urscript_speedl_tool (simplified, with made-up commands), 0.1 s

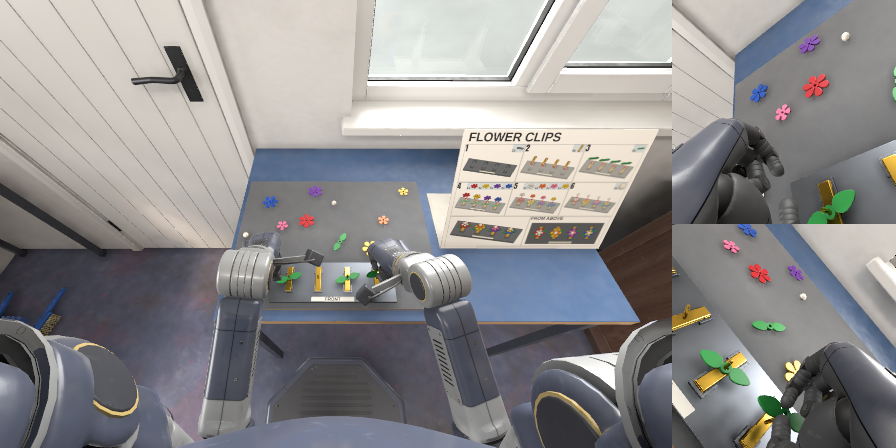R 97 576 250, 0 100 0, -34 0 94, 1, tips 18 34 106, 18 56 108, 6 44 67, -10 42 60, -21 41 54. L -137 568 269, -1 100 0, 18 0 -98, 12, tips 17 -28 106, 17 -66 108, 6 -44 74, -10 -40 66, -21 -39 59. Base. Head 0 56. Camera 628, 0 83 56, 100 0 0

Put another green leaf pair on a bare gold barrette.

right: speedl(in_tool([0.000, -0.004, 0.022, 0.00, 0.00, 0.05]), a=5)
right: rq_move(254)
right: set_thumb([0.000, 0.000, 0.000])
right: set_index([0.000, 0.000, 0.000])
right: set_middle([0.000, 0.000, 0.000])
right: set_ring([0.000, 0.000, 0.000])
right: set_little([0.000, 0.000, 0.000])
left: speedl(in_tool([0.000, 0.000, 0.000, 0.00, 0.00, 0.00]), a=5)
left: rq_move(223)
left: set_thumb([0.000, 0.000, 0.000])
left: set_index([0.000, 0.000, 0.000])
left: set_middle([0.000, 0.000, 0.000])
left: set_ring([0.000, 0.000, 0.000])
left: set_little([0.000, 0.000, 0.000])
set_base([0.000, 0.000, 0.00])
set_head([0.00, 0.00])
